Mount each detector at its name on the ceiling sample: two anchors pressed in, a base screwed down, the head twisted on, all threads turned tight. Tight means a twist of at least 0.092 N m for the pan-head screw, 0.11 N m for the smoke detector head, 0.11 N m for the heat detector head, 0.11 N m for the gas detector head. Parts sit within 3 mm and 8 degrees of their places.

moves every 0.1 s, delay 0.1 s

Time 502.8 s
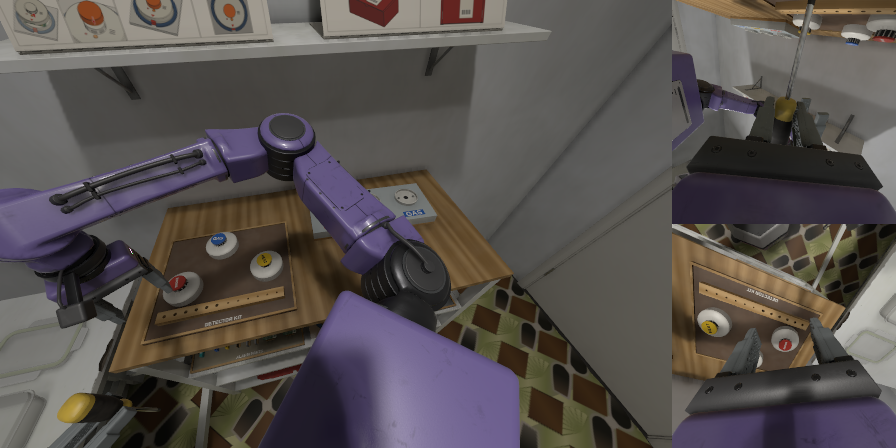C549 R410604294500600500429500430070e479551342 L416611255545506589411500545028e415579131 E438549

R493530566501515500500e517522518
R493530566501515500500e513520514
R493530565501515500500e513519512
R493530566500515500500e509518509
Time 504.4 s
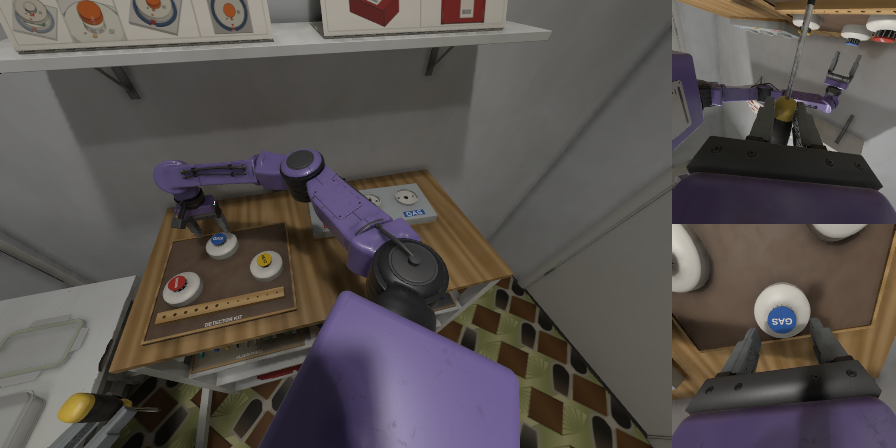C549 R402638362501600500403501476070e484572349 L416611255545506589411500545028e415579131 E438549

L500500500
R500500499
R502502498
R503505497
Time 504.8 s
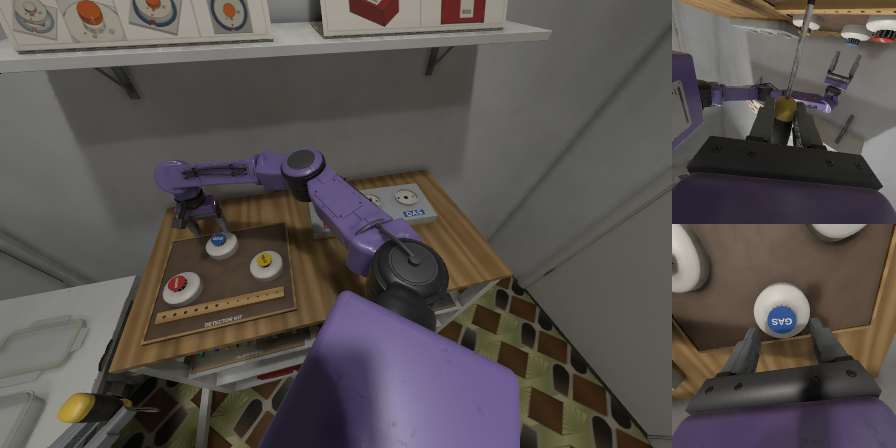C549 R402638362500600500403500476070e484572349 L416612255545506589411500545028e415579131 E438549

R503513498
R502521499e501513500
R501524500e498515499
R500521500e498513499
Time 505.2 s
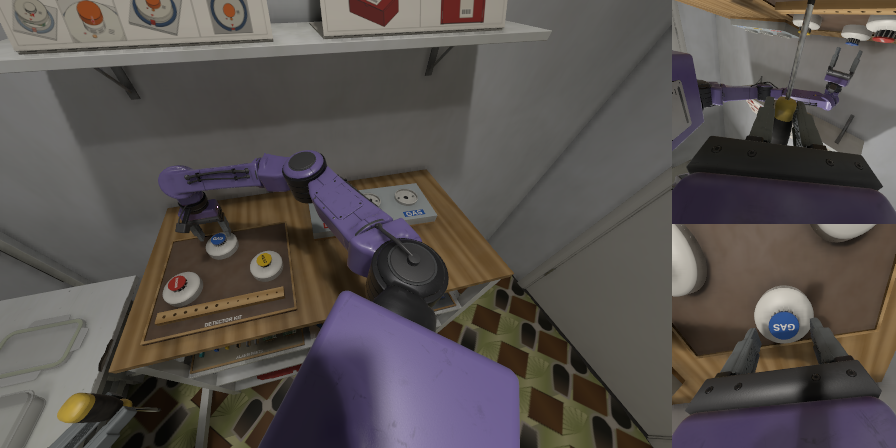C549 R403642362500600500403500476070e485573349 L416611255545506589411500545028e414579131 E438549

R499514500e498506498 Le500499500
R500509500
hold
hold
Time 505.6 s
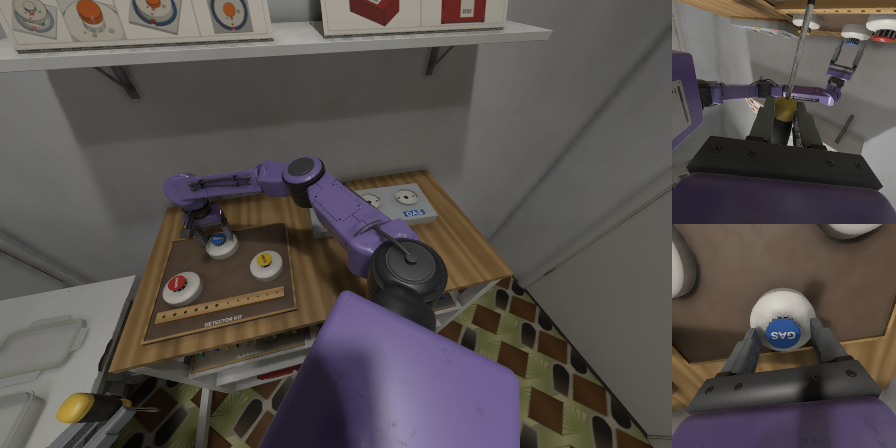C549 R403647362500600500403500476070e484576349 L416611255545506589411500545028e415579131 E438549

hold
R500500500500500500460
R500500500500500500460
R500499500500500500460
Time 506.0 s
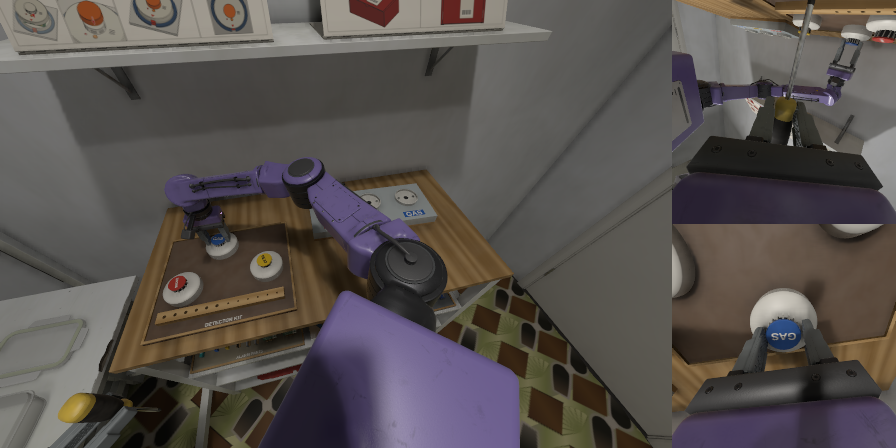C549 R403648362500600500403500476044e484577349 L416612255545506589411500545028e415579131 E438549

R500499499500500500490
R500496499500500500490
R500481499500500500490
R503464501
R513453504500499500500
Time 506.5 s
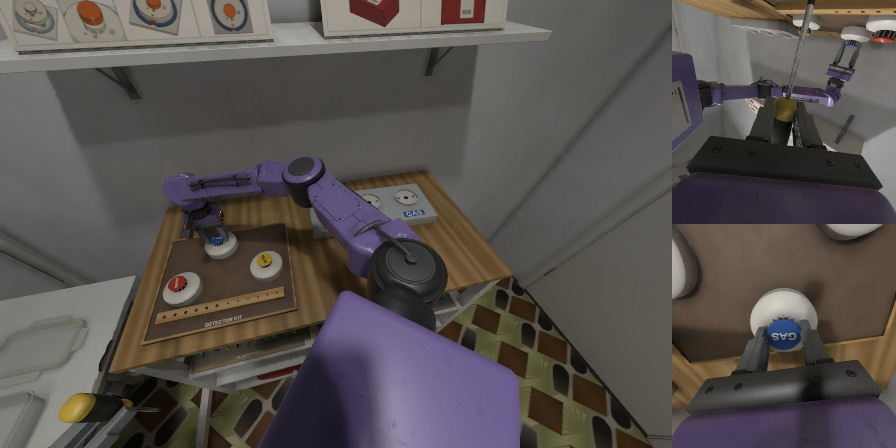C549 R403645361500600500403500476044e485576349 L416612255545506589411500545028e415579131 E438549

R527454508500497500500e530482517
R544468514500496500500
R557482519500495500500
R566494522499494499500
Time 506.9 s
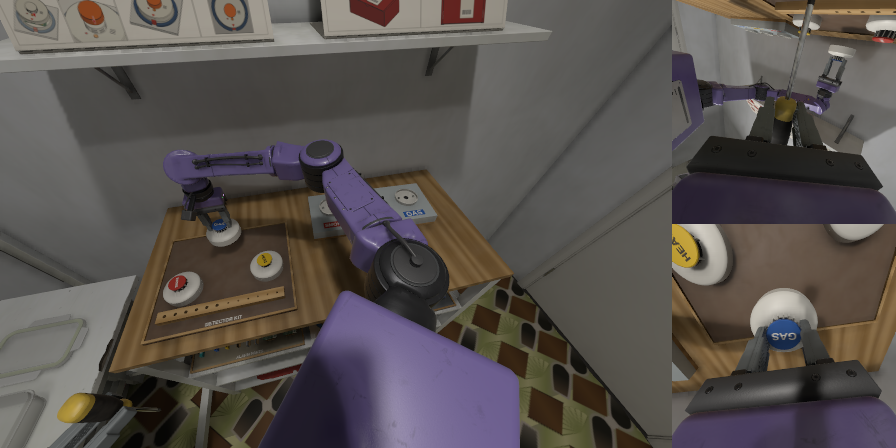C549 R412631365499600501404499473044e493569354 L416612255545506589411500545028e415579131 E438549

R569498522499494499500
R570500521499494499500
R570500520500494499500
R570500521500494499500
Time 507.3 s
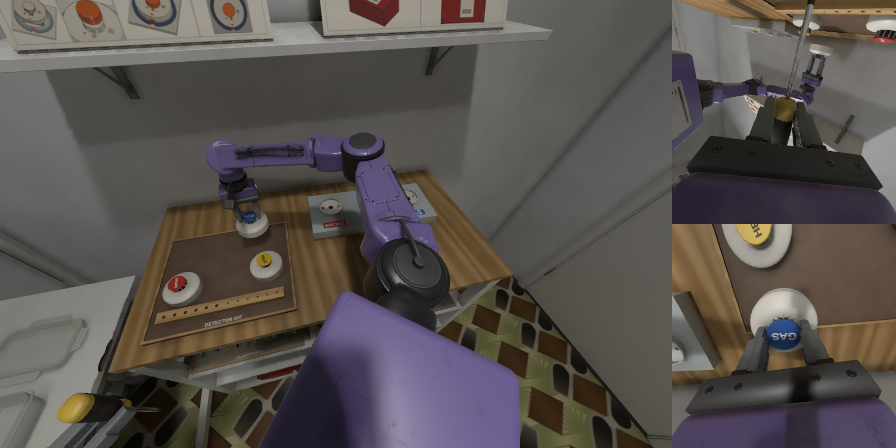C549 R434630372499600500406499466044e515568360 L416611255545506589411500545028e415579131 E438549

R570500522500494499500
R570501522500494499500
R570500522500494499500
R570500521500494499500
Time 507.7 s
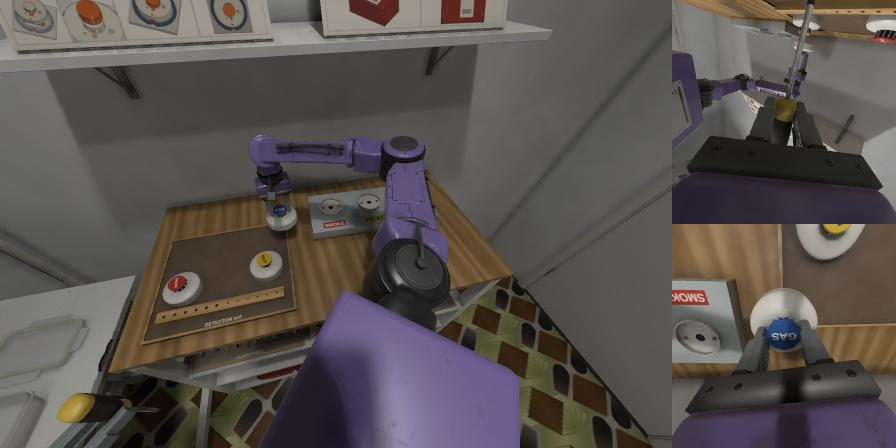C549 R457630379499600500408500460044e536570360 L416611255545506589411500545028e415579131 E438549

R570500522499494499500
R570501522500494499500
R570501522500494499500e548508476
R570501522500493500500e545506474
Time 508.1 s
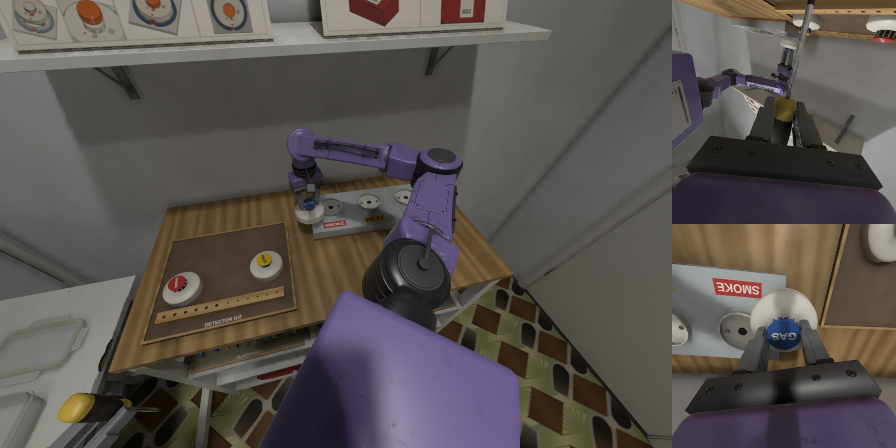C549 R480630387500600500411500454044e555574354 L416611255545506589411500545028e415579131 E438549

R570500522500494500500
R570500522500494499500
R570499522500494499500
R569499521500494499500
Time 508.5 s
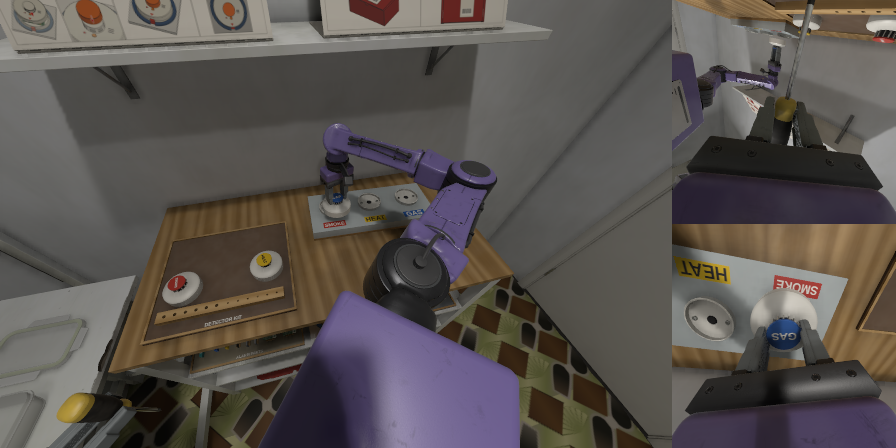C549 R503630394499600500415500447044e569576346 L416611255545506589411500545028e415579131 E438549

R569500522500494500500
R569500521500494500500
R569500521500494500500
R569500521500494499500
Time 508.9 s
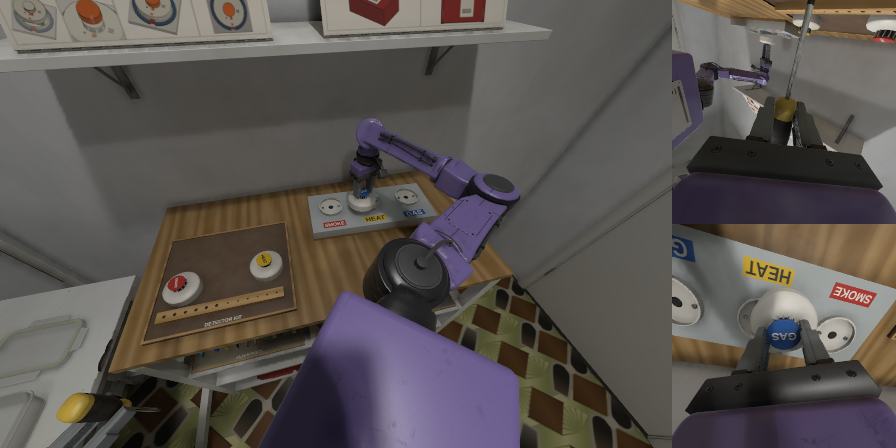C549 R526630402499600500419499441044e578578337 L416611255545506589411500545028e415579131 E438549

R568500521501494499500
R568500522501494499500e505510492
R567500521501494499500e502510496
R563501520500495499500e499509499
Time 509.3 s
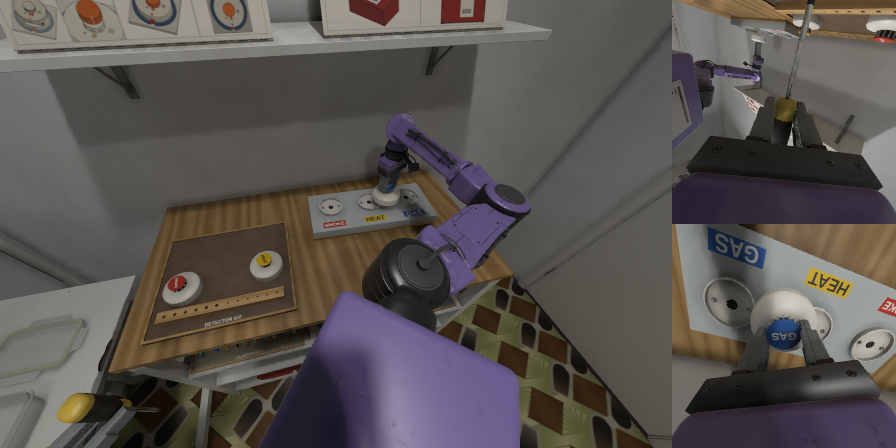C549 R549630410499600500423500436044e582580333 L416611255545506589411500545028e415579131 E438549

R555503517500496499500
R539506513500497500500
R524509508
R511507504501498500500
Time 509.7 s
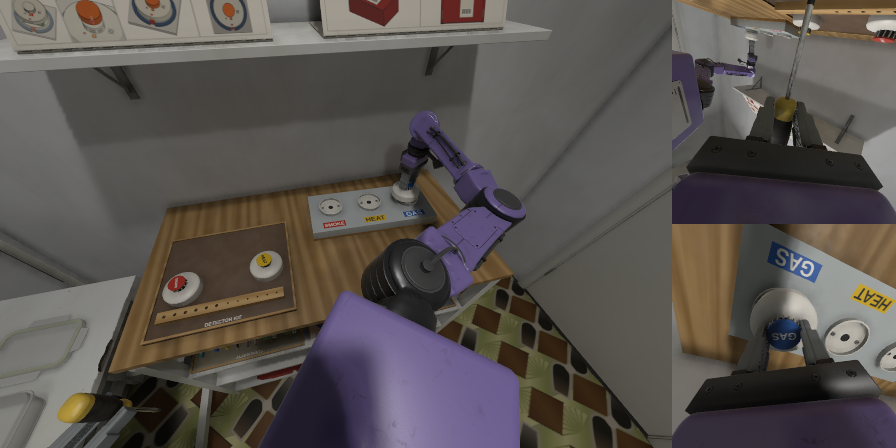C549 R566632415499600499427499432044e581583333 L416611255545506589411500545028e414579131 E438549

R504504501501499499500
hold
hold
hold
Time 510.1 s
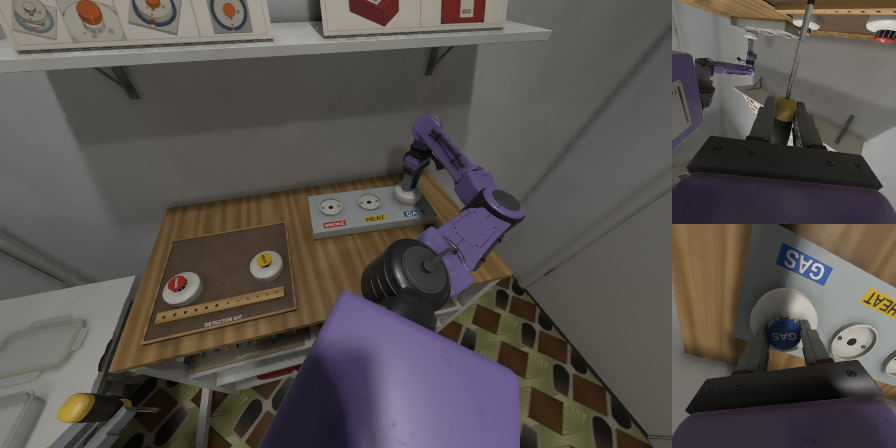C549 R568634416500600500427500431044e581584333 L416611255545506589411500545028e415579131 E438549

R499502501
R499505501
R499508501
R500510500
R500511500
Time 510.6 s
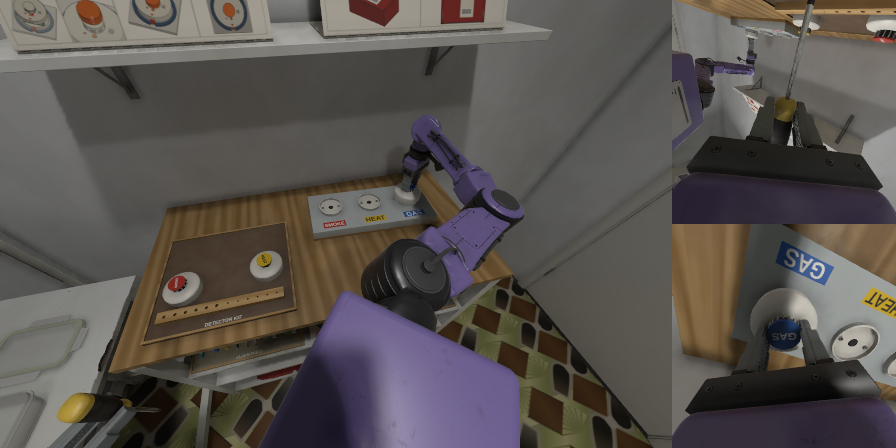C549 R568635416500600500427500431044e581584333 L416611255545506589411500545028e415579131 E438549

R500512500
hold
hold
R499504500
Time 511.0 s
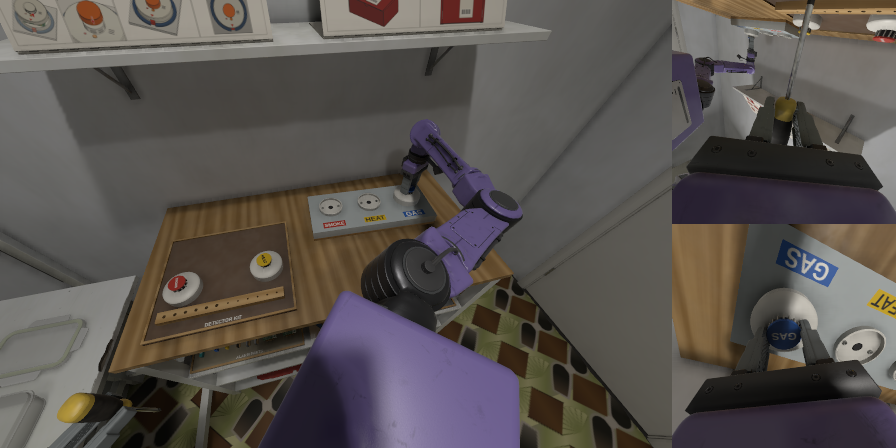C549 R568638416500600500427501431044e581585333 L416611255545506589411500545028e414579131 E438549

hold
hold
R500504500500522501500
R500504500500545501500e501496501
R500504500500563501500e502492500
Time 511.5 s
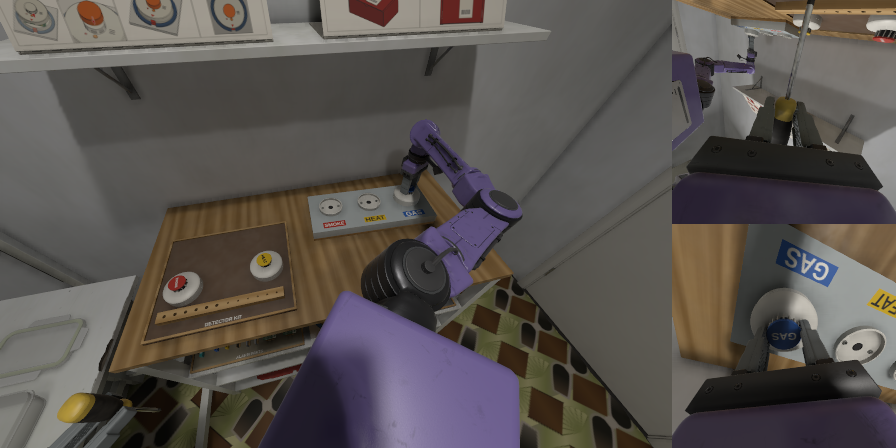C549 R568638416500600500425501434044e581584333 L416611255545506589411500545028e414579131 E438549

R500504500500565501500e502491500
R500501500500547501500e502491500
R500497500500526501500
R500496500499512501490
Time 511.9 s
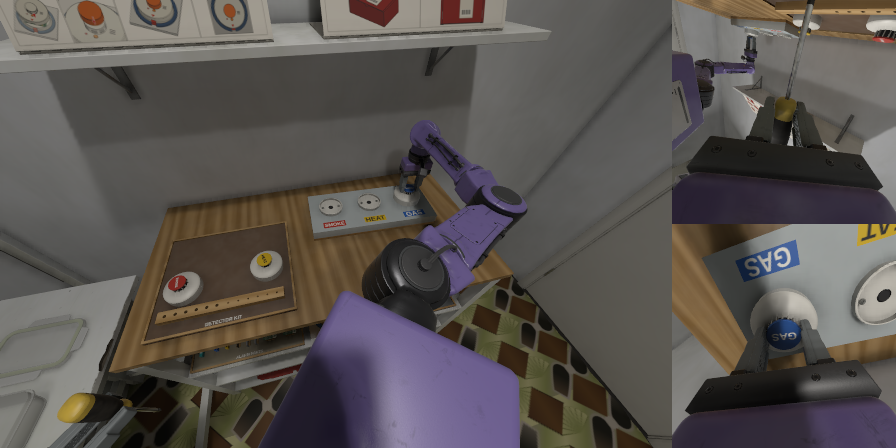C549 R568638416500600501400500494046e581581333 L416612255545506589411500545028e414579131 E438549

R500496500500506500490
R500496500500504500490
hold
hold
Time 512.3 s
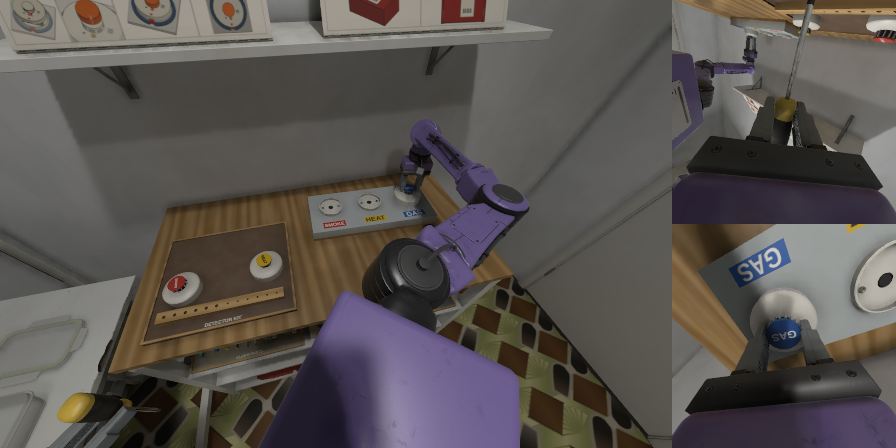C549 R568638416500600500400500502045e581581333 L416611255545506589411500545028e414579130 E438549

hold
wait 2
R500497499500502500525
hold
R500498499
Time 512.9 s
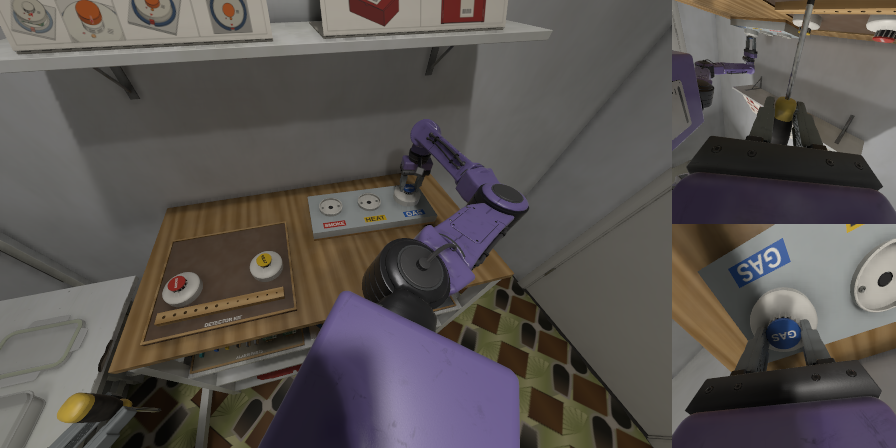C549 R568638416500600500400500503059e581581333 L416611255545506589411500545028e414579130 E438549

hold
R500497500
R500489500
R494483496
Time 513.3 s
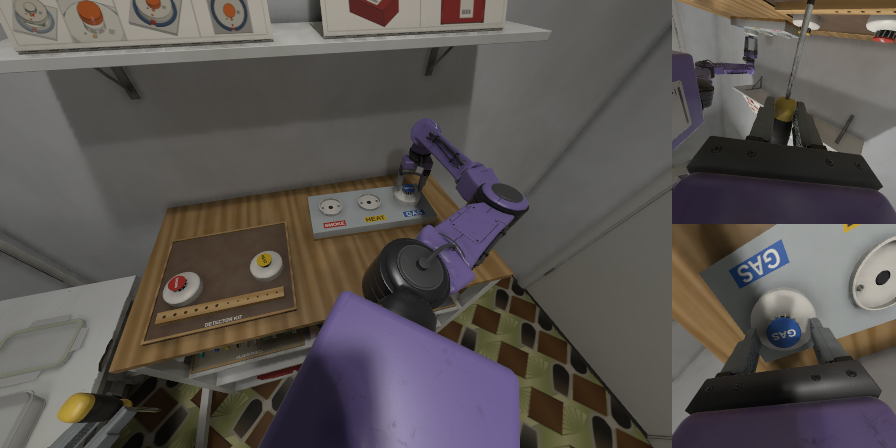C549 R568637416500600500400500504070e581580333 L416612255545506589411500545028e415579131 E438549

R484481490500499500500
R469485481500498500500e507499491
R455492474500497500500
R444497469500496500500
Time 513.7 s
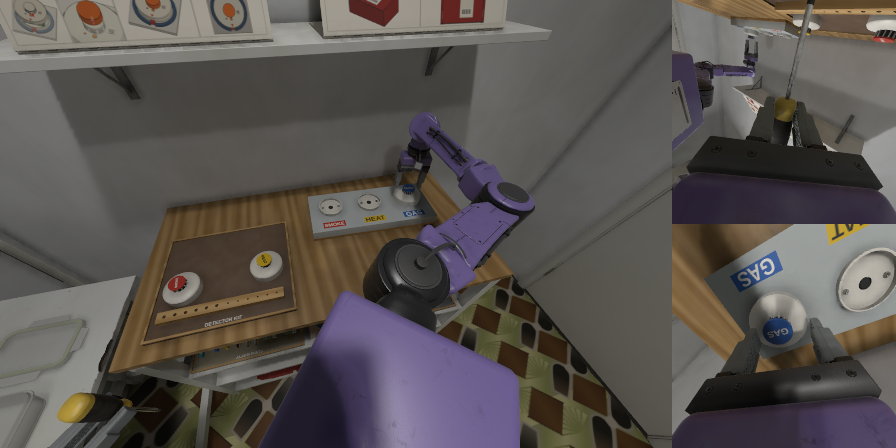C549 R564632413500600500400500504070e583579332 L416612255545506589411500545028e415579131 E438549

R440500466500496500500
R439500464500496500500
R439500464499496501500e501496499
R439500464499496501500e497497505
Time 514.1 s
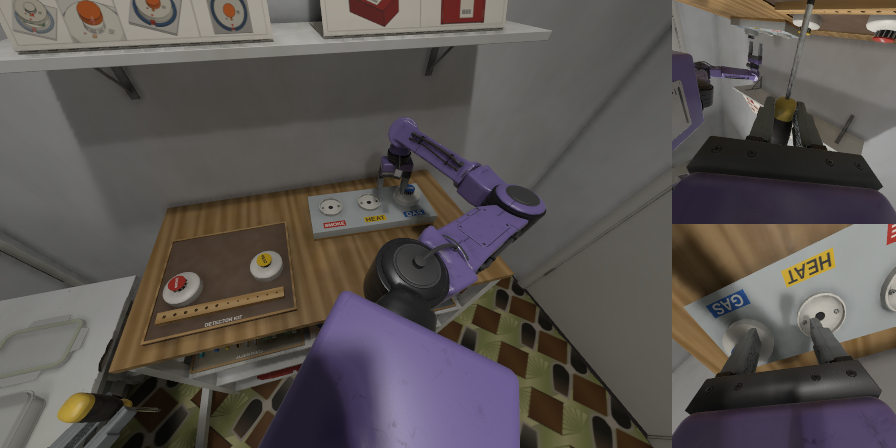C549 R545631403501600501400501500070e585578329 L416612255545506589411500545028e415579131 E438549

R439500465499496501500e494497509
R438501465500496500500e492497512
R438500464500496500500
R438501464500495500500
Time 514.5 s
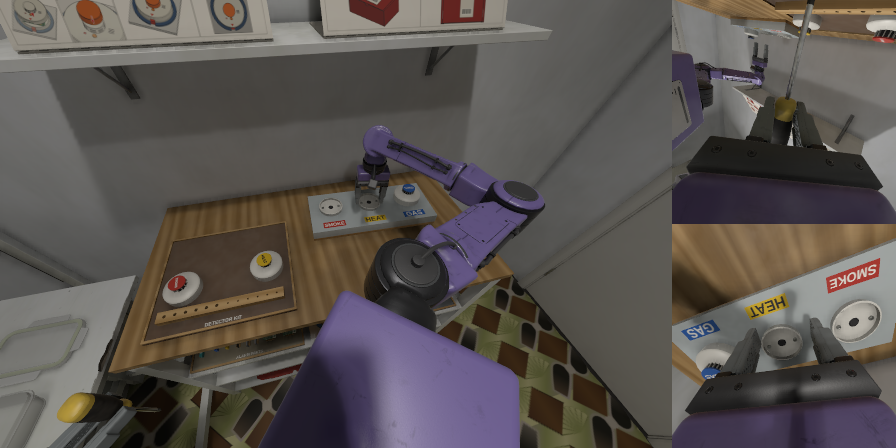C549 R525631391500600500400500495070e584576331 L416612255545506589411500545028e415579131 E438549

R439500464499496501500
R440500465499496501500
R440500465499496501500
R439501465500496500500
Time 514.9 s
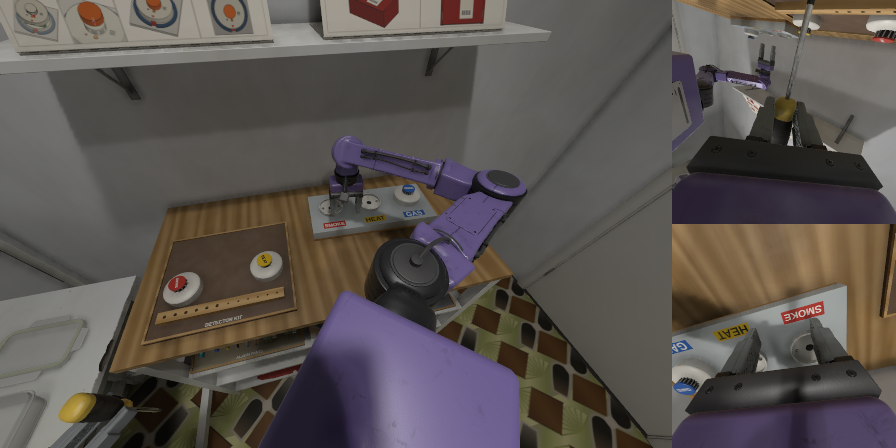C549 R505631379500600500400500490070e578575338 L416612255545506589411500545028e415579131 E438549

R439500465500496500500
R439500465500496501500
R440500465499495501500
R440500465499495501500
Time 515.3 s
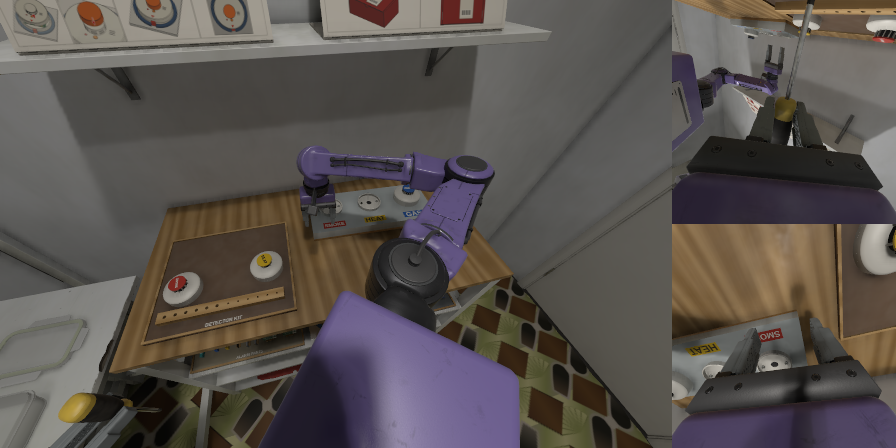C549 R485632367501600500401501486070e566573348 L416612255545506589411500545028e415579131 E438549

R440500465500496500500
R439500465500496501500
R439501465500496501500
R443504467500496501500
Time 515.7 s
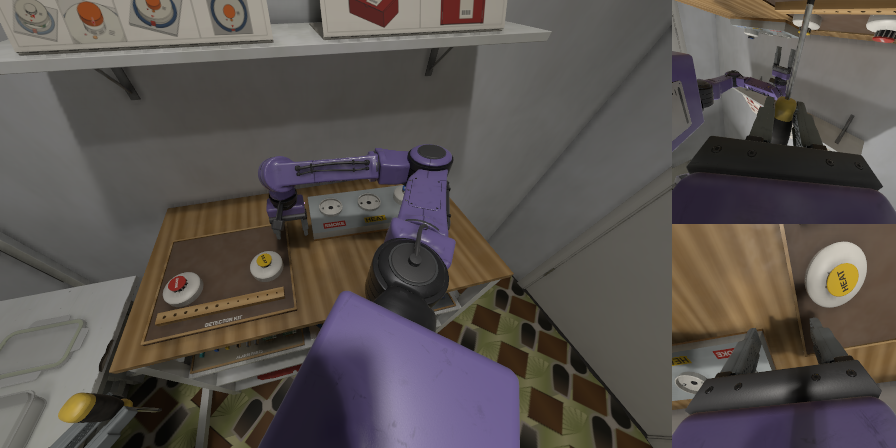C549 R464632355501600500402501481070e548573357 L416612255545506589411500545028e414579131 E438549

R450509470500497500500e445501510
R462514478500497501500e458504506
R477517487e474506501
R490515495500499501500e489505500
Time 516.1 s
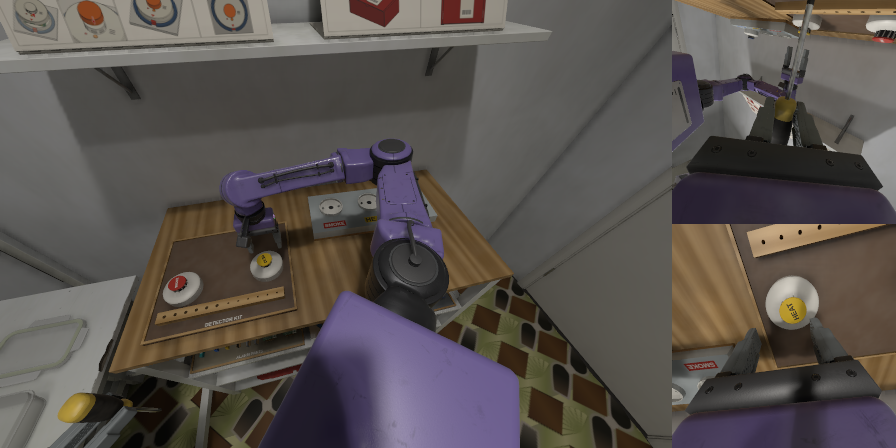C549 R447634344501600500403501477070e529572361 L416612255545506589411500545028e415579131 E438549

R498510499e497504500
hold
hold
hold
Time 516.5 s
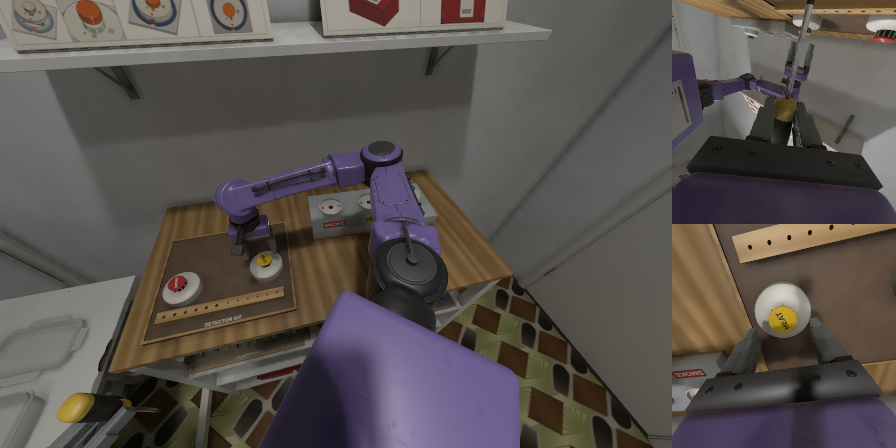C549 R444638343500600500403500476070e526573361 L416611255545506589411500545028e415579131 E438549

hold
R501502499
R502505497
R502514497
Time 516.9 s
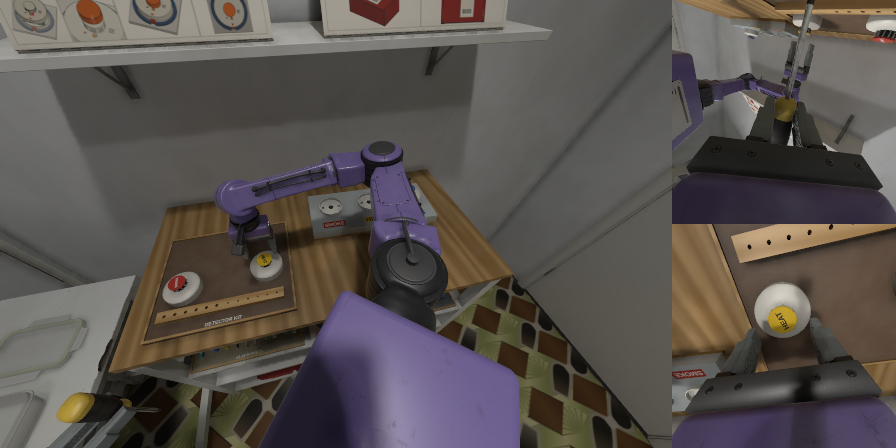C549 R444638343500600500403500476070e526573361 L416611255545506589411500545028e415579131 E438549

R502521498
R501524499
R501521500
R500514500
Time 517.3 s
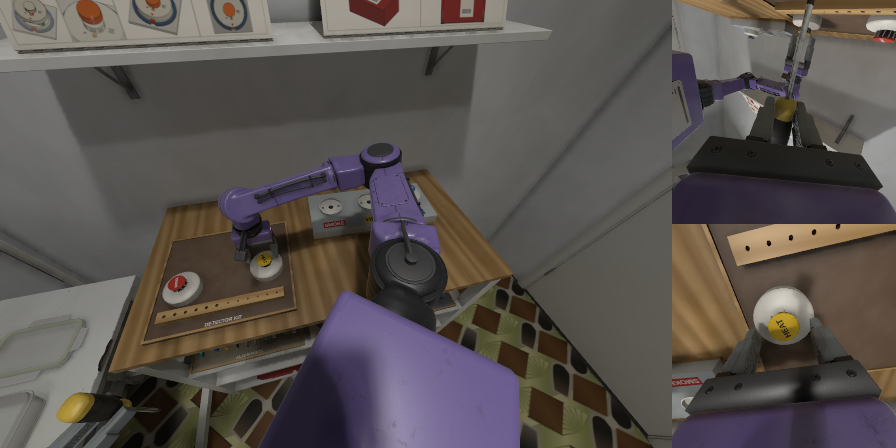C549 R445643342500600500403500476070e526575361 L416611255545506589411500545028e415579131 E438549

R500508500
R500504500
hold
hold
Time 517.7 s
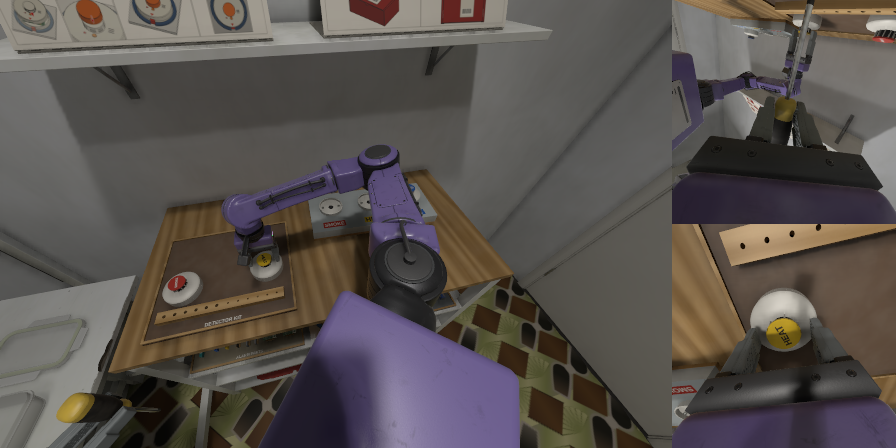C549 R445647342500600500403500476070e525576361 L416611255545506589411500545028e415579131 E438549

R500500500500500500460
R500500500500500500460
R500500500500500500460
R500500500500500500460
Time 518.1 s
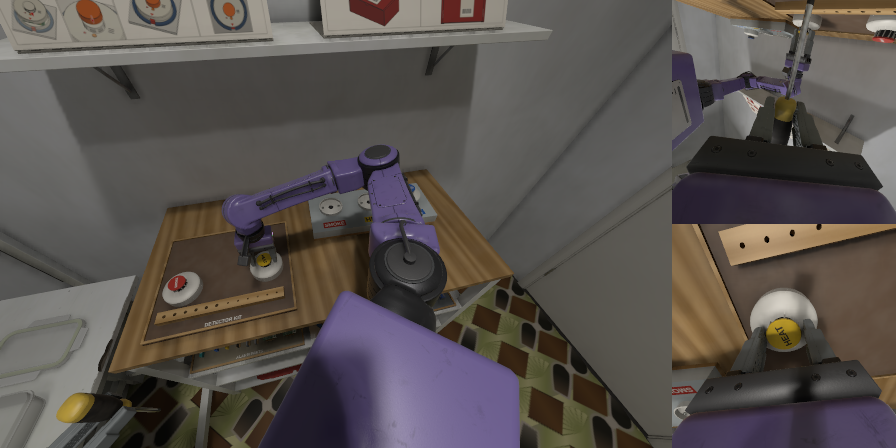C549 R445648342500600500403500476045e525576361 L416611255545506589411500545028e415579131 E438549

R500497500500500500490
R500482500500500500490
R502465501500499500490
R509454506500498500500
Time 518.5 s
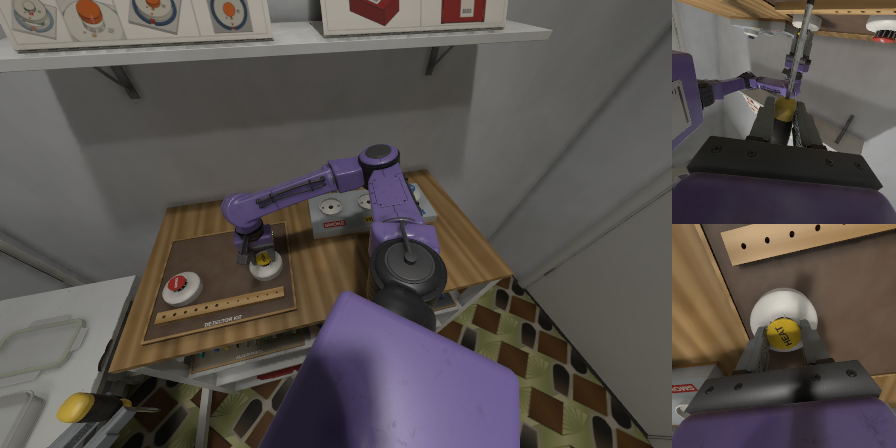C549 R445645342500600500403500476045e525575361 L416611255545506589411500545028e415579130 E438549

R520454514500496500500
R534467525500494500500
R545481534500492500500
R553493540500491499500
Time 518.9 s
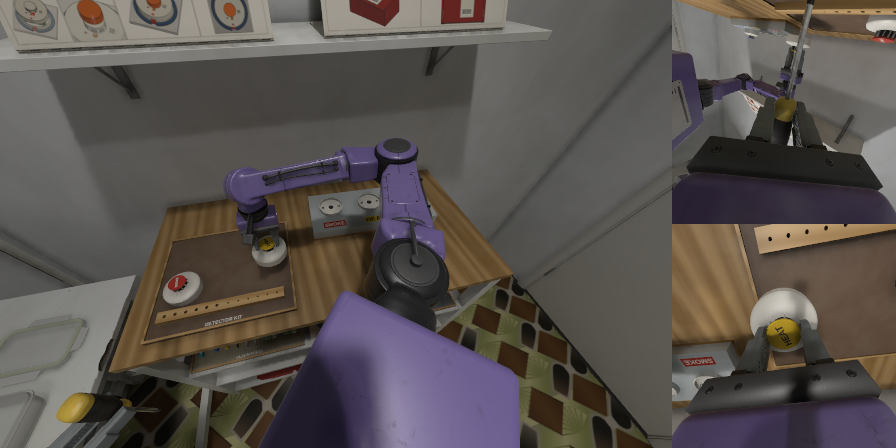C549 R452631348499600500404499471045e533571361 L416611255545506589411500545028e415579131 E438549

R556498542500491499500
R557500542500491499500
R556500542500491499500e550503479
R556500542500491500500e545502477
